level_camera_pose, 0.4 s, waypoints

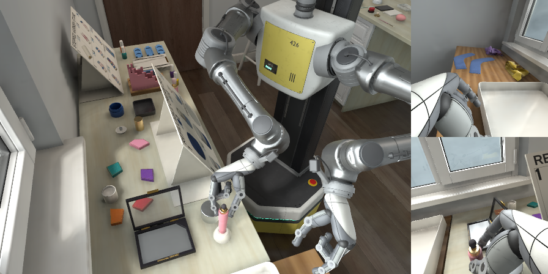R 44 691 440, -11 73 -68, -99 1 16, 9, tips 16 33 134, 18 67 135, 7 49 68, -11 47 60. L 221 650 303, -60 75 -28, -42 0 91, 35, tips 13 -15 134, 16 -86 135, 7 -47 80, -11 -44 71. Base. Camera 1558, 0 69 72, 100 0 0
R511673360489573432401501516009t500500500i500500500m500500500r500500500 L555663326440575472458500591035t500500500i500500500m500500500r500500500 B500500500

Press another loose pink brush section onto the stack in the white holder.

R511675360489573432401501516000t504539481i507459477m500499500r500499500 L555662326440575472458500591034r500500499
